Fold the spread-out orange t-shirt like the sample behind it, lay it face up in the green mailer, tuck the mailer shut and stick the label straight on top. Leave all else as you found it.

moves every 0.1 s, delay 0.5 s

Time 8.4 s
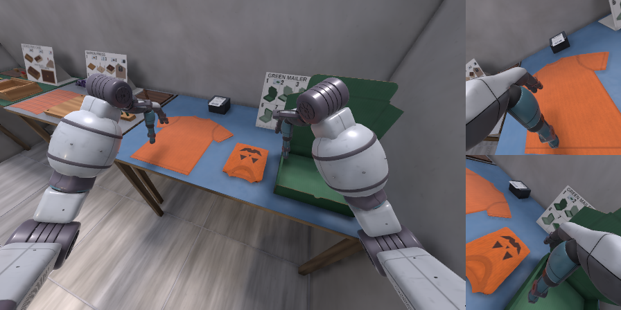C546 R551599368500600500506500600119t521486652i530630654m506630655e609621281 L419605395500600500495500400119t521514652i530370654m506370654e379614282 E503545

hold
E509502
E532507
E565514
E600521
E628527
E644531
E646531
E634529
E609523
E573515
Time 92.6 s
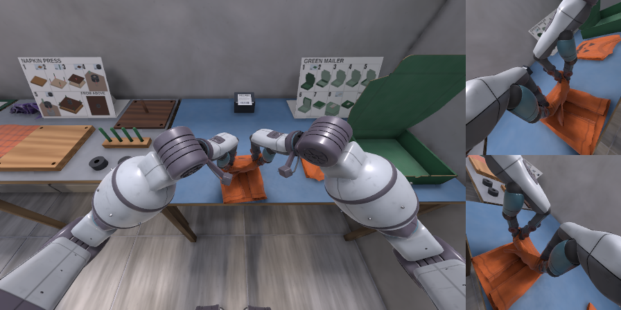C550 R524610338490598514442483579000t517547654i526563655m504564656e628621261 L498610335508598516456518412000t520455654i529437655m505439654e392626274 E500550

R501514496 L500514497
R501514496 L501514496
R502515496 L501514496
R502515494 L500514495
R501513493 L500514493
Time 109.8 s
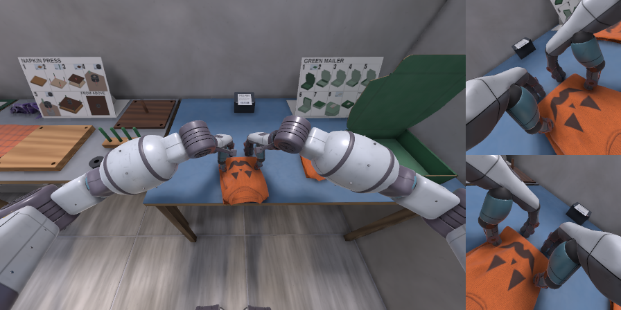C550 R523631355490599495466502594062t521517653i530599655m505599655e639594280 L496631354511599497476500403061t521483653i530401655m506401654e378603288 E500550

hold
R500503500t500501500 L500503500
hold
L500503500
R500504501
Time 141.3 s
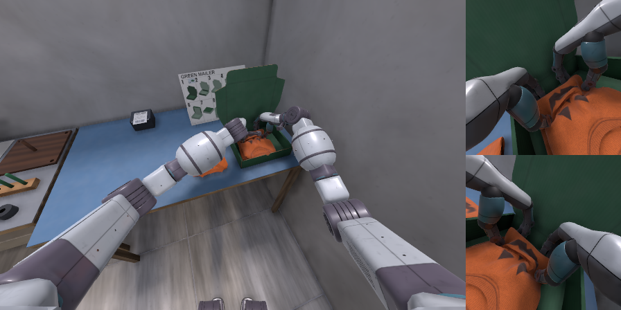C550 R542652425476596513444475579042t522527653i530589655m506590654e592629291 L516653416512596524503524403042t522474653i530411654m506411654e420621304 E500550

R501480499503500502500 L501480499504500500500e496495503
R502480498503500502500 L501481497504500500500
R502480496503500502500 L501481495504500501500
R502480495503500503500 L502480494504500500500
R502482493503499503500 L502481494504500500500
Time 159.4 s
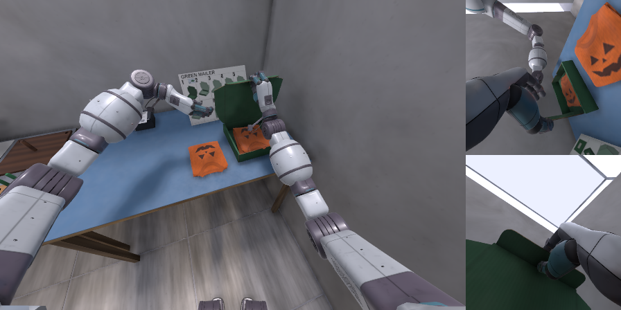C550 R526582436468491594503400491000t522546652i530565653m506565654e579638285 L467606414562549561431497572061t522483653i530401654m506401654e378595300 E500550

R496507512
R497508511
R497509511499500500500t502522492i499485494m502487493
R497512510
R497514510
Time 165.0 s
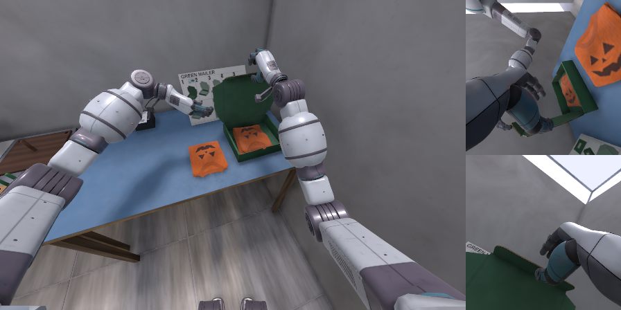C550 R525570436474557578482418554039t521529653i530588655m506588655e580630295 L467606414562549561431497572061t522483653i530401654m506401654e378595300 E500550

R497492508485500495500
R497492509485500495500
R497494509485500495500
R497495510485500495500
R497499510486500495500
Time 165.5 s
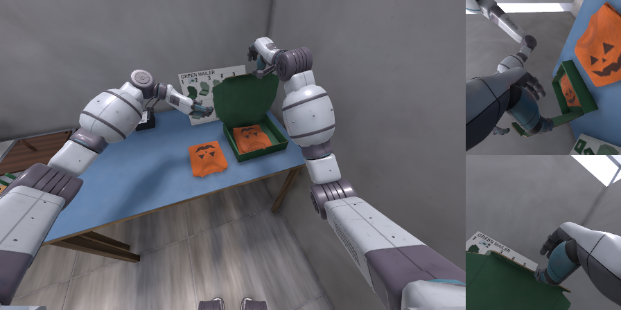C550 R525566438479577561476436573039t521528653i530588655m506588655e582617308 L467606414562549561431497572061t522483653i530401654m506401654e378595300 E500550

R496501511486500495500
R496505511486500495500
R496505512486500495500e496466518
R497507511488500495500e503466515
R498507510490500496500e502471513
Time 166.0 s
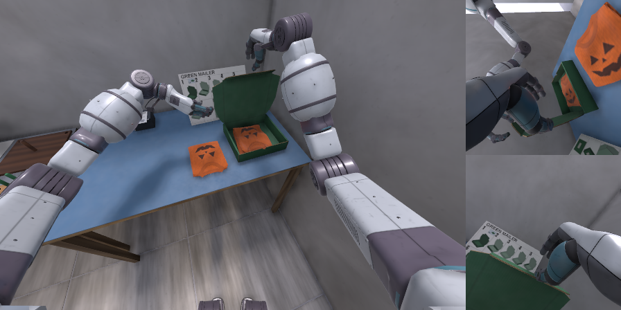C550 R524564442486590542471456585039t521528653i530588655m506588655e579601320 L467606414562549561431497572061t522483653i530401654m506401654e378595300 E500550

R498507507492500497500
R498507506493500498500
R498503505496500499500
R499502503498500499500
hold
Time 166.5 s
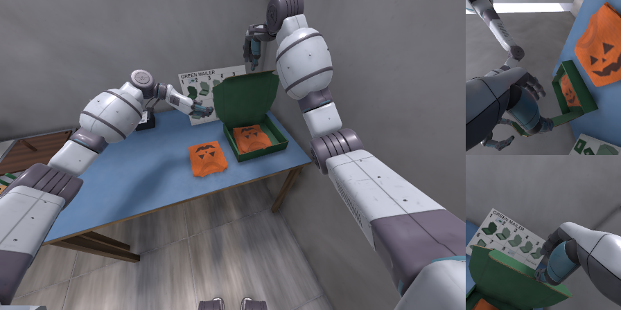C550 R522568446493598521469478592039t521528653i530588655m506588655e577585329 L467606414562549561431497572061t522483653i530401654m506401654e378595300 E500550

hold
hold
R500501501
R499502501
R499504502
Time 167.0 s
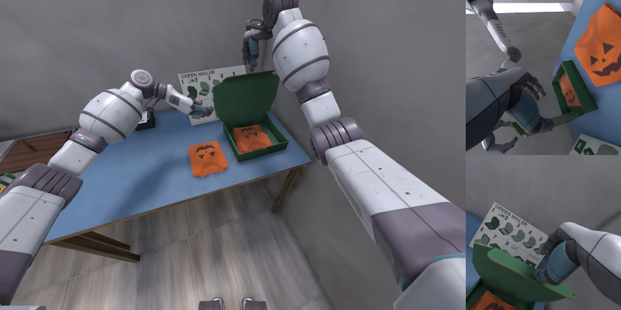C550 R522570448496599513468486594039t521528653i530588655m506588655e575581331 L467606414562549561431497572061t522483653i530401654m506401654e378595300 E500550

R499505502499500500500
R500507501
R500508500
R501510498
R501510497499500500500
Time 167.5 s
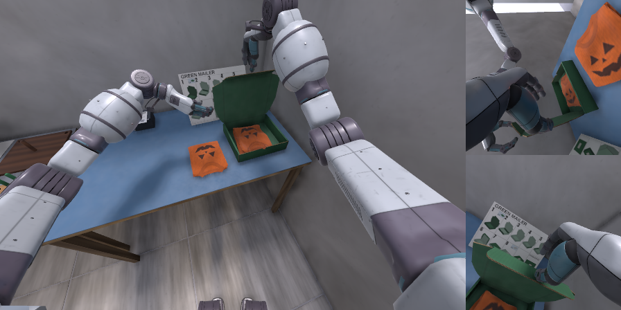C550 R521571449496599514468486594039t521528653i530588655m506588655e575581331 L467606414562549561431497572061t522483653i530401654m506401654e378595300 E500550

R501509496t500499500
R501509497
R501511497499500499500
R501512498
R501511499498500500500
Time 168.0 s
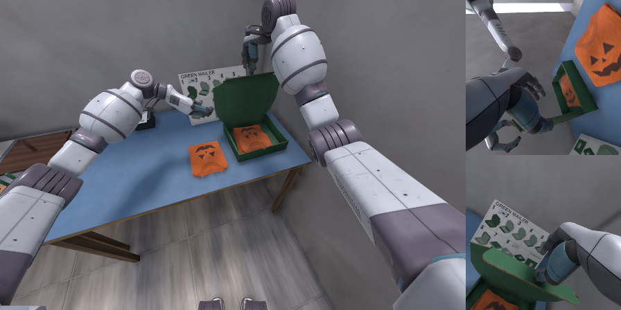C550 R521575448496599512468487594039t521528653i530588655m506588655e575583330 L467606414562549561431497572061t522483653i530401654m506401654e378595300 E500550

R501512500t500498500
R500512501499500500500
R499516503499500499500
R499519505
R499522506
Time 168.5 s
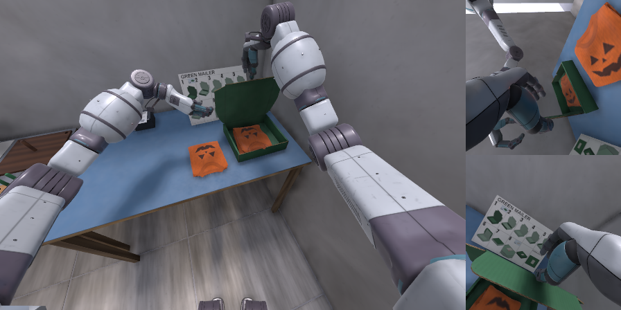C550 R522579447497599510468489594039t521529653i530588655m506588655e575586329 L467606414562549561431497572061t522483653i530401654m506401654e378595300 E500550

R499524506500500500500t501499501
R499526507
R499527508
hold
Rt503503501
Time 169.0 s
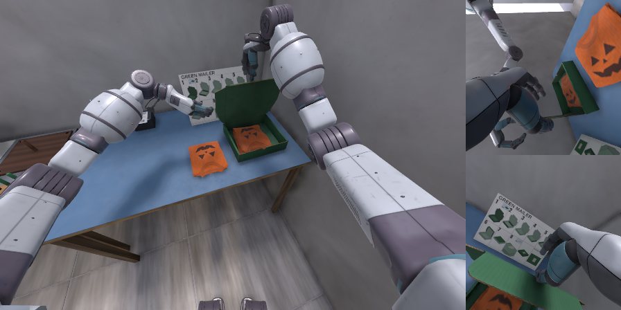C550 R522580448497600508468492594040t520527652i530588655m506588655e574585331 L467606415562549562431497572061t522483653i530401654m506401654e378595302 E500550

R500526507t503506501
Rt503509501
Rt503510500
Rt502507500
hold
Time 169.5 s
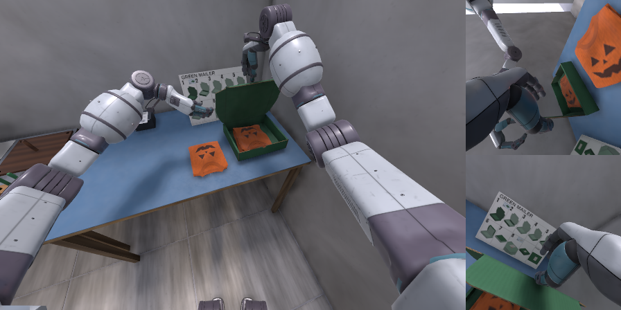C550 R522581448498600505468495594047t520521653i530588655m506588655e573583332 L467606415562549562431497572061t522483653i530401654m506401654e378595302 E500550

hold
hold
Rt501500499
Rt500500499
Rt500499499
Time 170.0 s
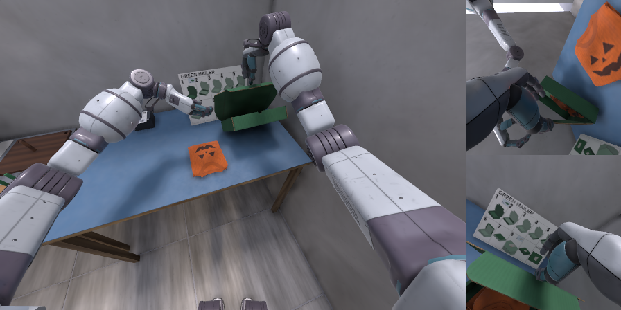C550 R522585448497600507468492594037t522531654i530588655m506588655e574587329 L467605414562549561431497572061t522483653i530401654m506401654e378595301 E500550

Rt500498500
Rt500498500
Rt500498500
Rt500498500
hold
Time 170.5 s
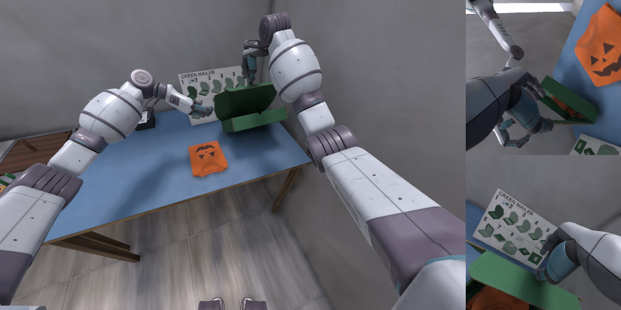C550 R522586448497600508468492594037t522531653i530588655m506588655e574587329 L467606414562549561431497572061t522483653i530401654m506401654e378595300 E500550

hold
Rt500500501
R500503501
R500502501
R500501501
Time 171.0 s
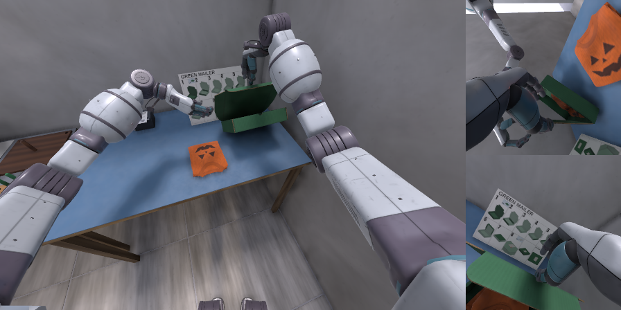C550 R522586448497600508468492594040t522528653i530588655m506588655e574587329 L467606414562549561431497572061t522483653i530401654m506401654e378595300 E500550

R500501501
R500501500t500501500
R501501500
R501501500t500502500
R501501501
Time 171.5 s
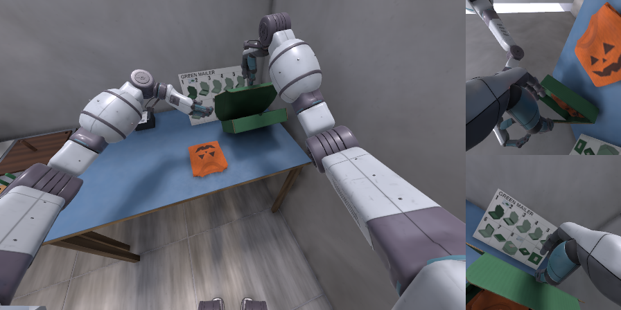C550 R522585448497600508468492594041t521527654i530588655m506588655e574587329 L467606414562549561431497572061t522483653i530401654m506401654e378595300 E500550

R500501501
R500501500
R500501500t500501499
R501501500
hold
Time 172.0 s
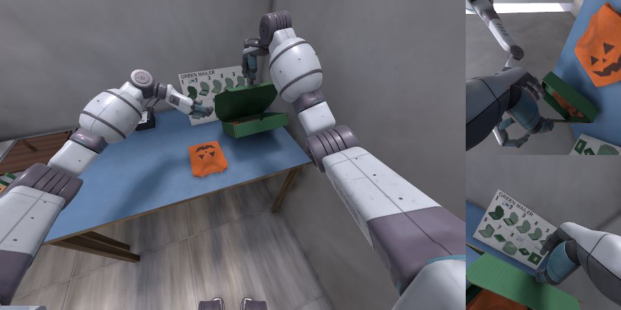C550 R522584447497600508468492594040t522528654i530588655m506588655e575587329 L467606414562549561431497572061t522483653i530401654m506401654e378595300 E500550

R500501500
R500501500
hold
R500501501
R500501501
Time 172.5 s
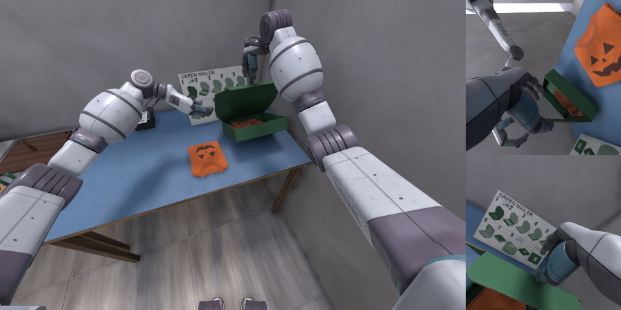C550 R522583447497600508468492594039t522528653i530588655m506588655e575587329 L467606414562549561431497572061t522483653i530401654m506401654e378595300 E500550

R500501500t500500501
R500501500
hold
R500501501
hold
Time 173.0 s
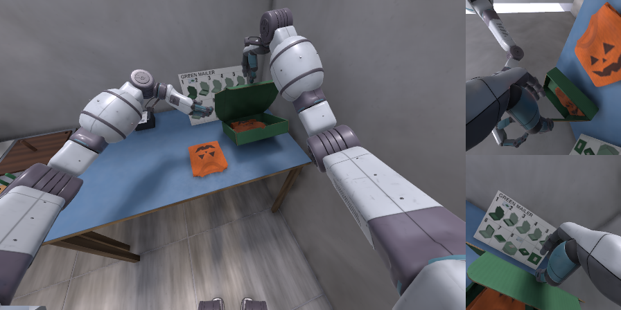C550 R522583447497600508468492594039t521528653i530588655m506588655e575586329 L467606414562549561431497572061t522483653i530401654m506401654e378595300 E500550

R501501501
hold
R500501501
hold
R500501501
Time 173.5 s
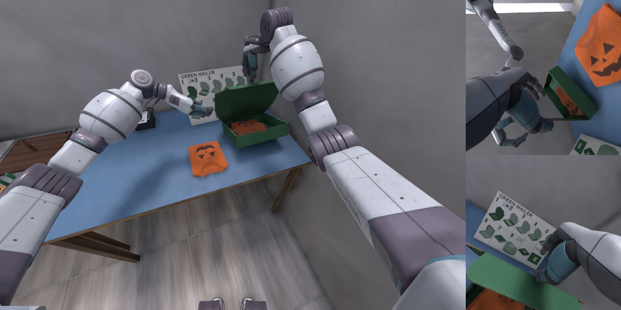C550 R522582446497600508468492594040t521527654i530588655m506588655e575586329 L467606414562549561431497572061t522483653i530401654m506401654e378595300 E500550

Rt500502499
R500501501
R500500501
hold
R500499501
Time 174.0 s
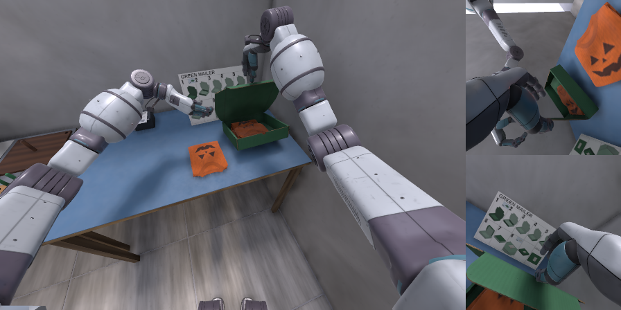C550 R522582446497600508468492594040t521527654i530588655m506588655e575586329 L467606414562549561431497572061t522483653i530401654m506401654e378595300 E500550

R500499501
R500498501
R500497501t500500501
R500496501
R500494501
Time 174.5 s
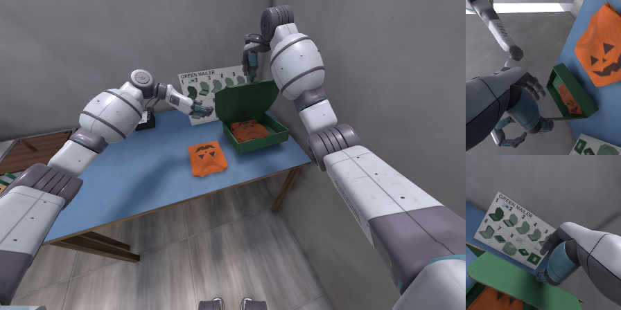C550 R522581446497600508468492594039t522529653i530588655m506588655e575586329 L467606414562549561431497572061t522483653i530401654m506401654e378595300 E500550

R499492501t500499500
R499490501
R499490502
R499490502
R499490502
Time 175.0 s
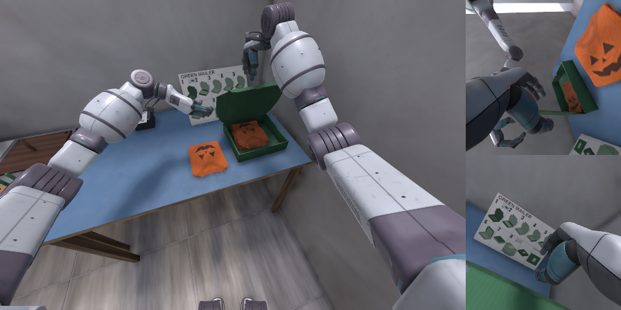C550 R522579446497600508468491594039t522529654i530588655m506588655e575584329 L467606414562549561431497572061t522483653i530401654m506401654e378595300 E500550

R499490502
R500490502
R499491502
R499493501
R499495501
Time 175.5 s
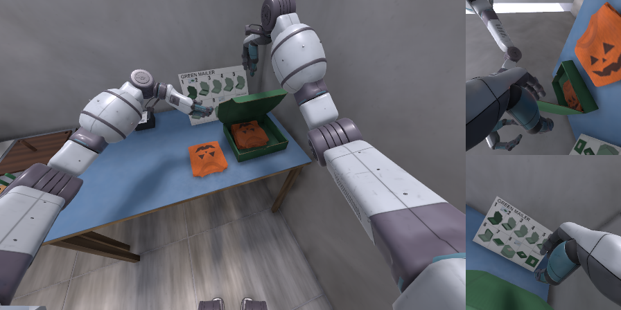C550 R522573447497600508468491594040t521528653i530588655m506588655e574581331 L467606414562549561431497572061t522483653i530401654m506401654e378595300 E500550

R500496501
hold
hold
R500500500
hold
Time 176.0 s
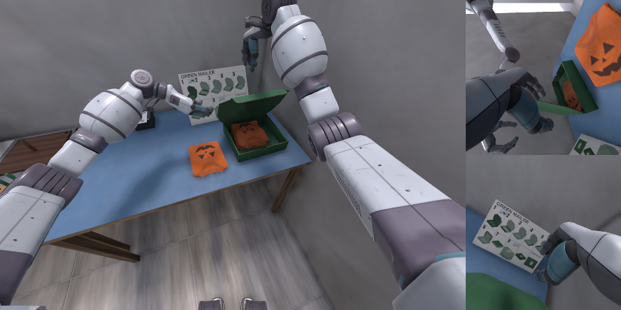C550 R522570448497600508468491594040t521527653i530588655m506588655e573578332 L467606414562549561431497572061t522483653i530401654m506401654e378595300 E500550

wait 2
R500500498t500498500i500502500m500502500
R501500496t500495500i500506500m500506500
R503500492501501500500t500492500i500509500m500509500
R504501488t500489500i500511500m500511500
R506501483501500501500t500488500i500511500m500511500
R507500480502500501500t500488500i500511500m500511500
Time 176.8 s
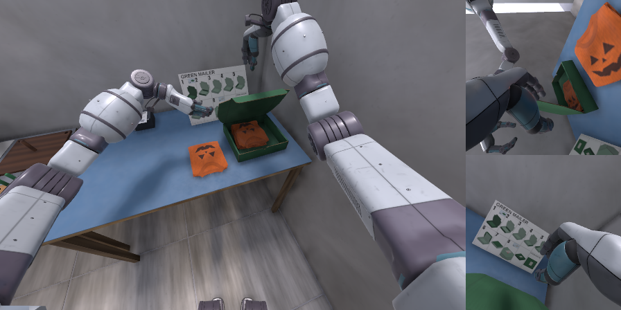C550 R521569448497600508468491594042t521527654i530589655m506589655e573578332 L467606414562549561431497572061t522483653i530401654m506401654e378595300 E500550

R509500475503500501500t500489500i500511500m500511500
R509501471503500501500t500489500i500511500m500511500
R511502467503500501500t500489500i500511500m500511500
R512502464503499502500t500488500i500511500m500511500
R513503461503499502500t500489500i500511500m500511500e525524479
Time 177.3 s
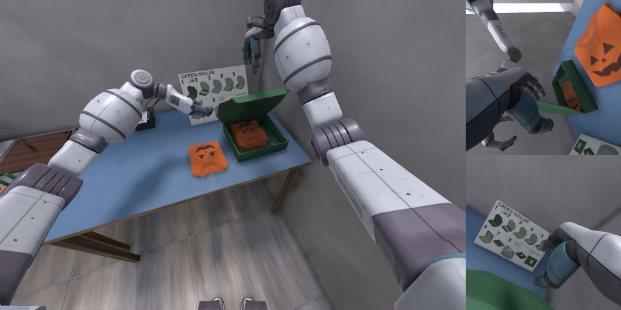C550 R524569441497599511469488594071t521512654i530604655m505604655e578584329 L467606414562549561431497572061t522483653i530401654m506401654e378595300 E500550

R513503460503500502500t500489499m500511500
R514503460503500501500t500492498i500507498m500509499
R513505460503500501500
R514506459503500501500
R514508458503500502500
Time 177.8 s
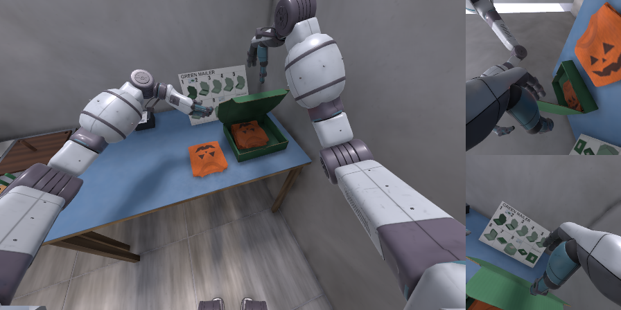C550 R529570425494598518468481593108t521494654i530623655m505622655e588597320 L467606414562549561431498572061t522483653i530401654m506401654e378595300 E500550

R516511456503500502500
R516515454503500502500
R516520456503500501500
R513522461503500501500
R510525472502500501500
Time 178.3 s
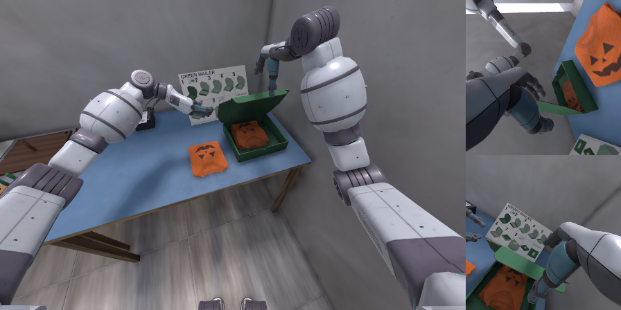C550 R535572405492596525469474591119t521486652i530624655m505630654e600609307 L467606414562549561431498572061t522483653i530401654m506401654e378595300 E500550

R506527482501500501500
R503532493
R501537498498500499500
R500543500496500499500
R500545500496500499500
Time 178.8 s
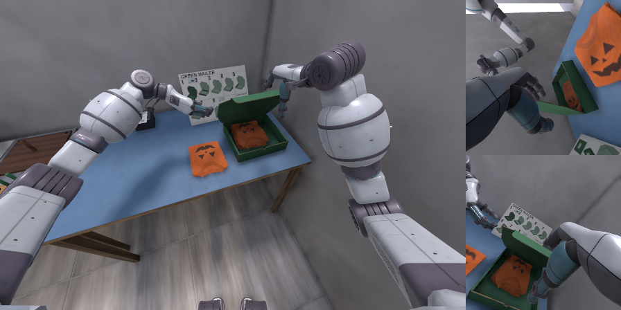C550 R542582385490594532470467590119t521486652i530624655m505630654e610622288 L467606414562549561431497572061t522483653i530401654m506401654e378595300 E500550

R500546500497500499500
R500545501497500498500
R499543504495499498500
R497540509493500498500
R495538516492500497500
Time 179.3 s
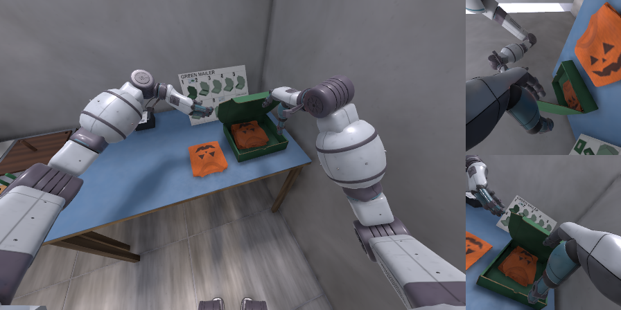C550 R543603383490596528470471591119t521486652i530624655m505630654e612629276 L467606414562549561431497572061t522483653i530401654m506401654e378595300 E500550

R492538521492500497500
R492537524492500497500
R491536524492500497500
R493536521492500497500
R493535518493500498500
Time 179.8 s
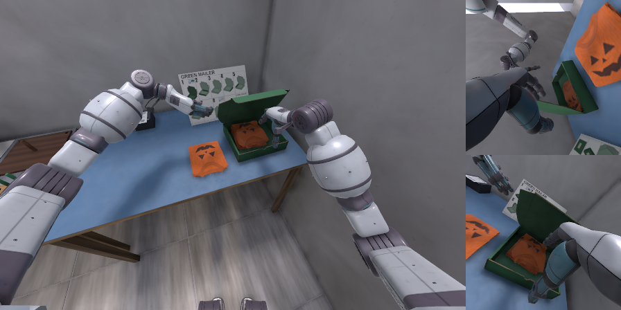C550 R542622386494598519469480593119t521486652i530624655m505630654e610633272 L467606414562549561431497572061t522483653i530401654m506401654e378595300 E500550

R495533515494500498500
R495529513495500498500
R497525509495500498500
R498523505496500498500
R499517503
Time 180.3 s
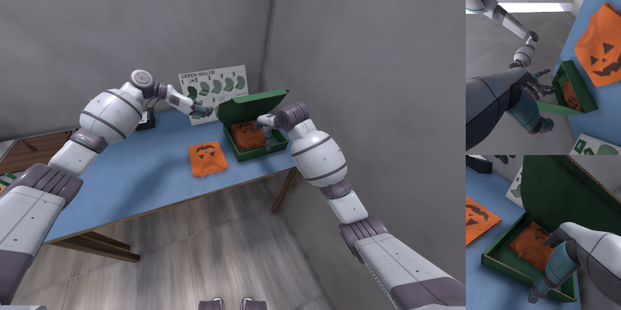C550 R538640397498600504468495595119t521486652i530624655m505630654e602632280 L467606414562549561431497572061t522483653i530401654m506401654e378595300 E500550

R500514501
R500511500
R500508501t501502501
hold
Rt501503501
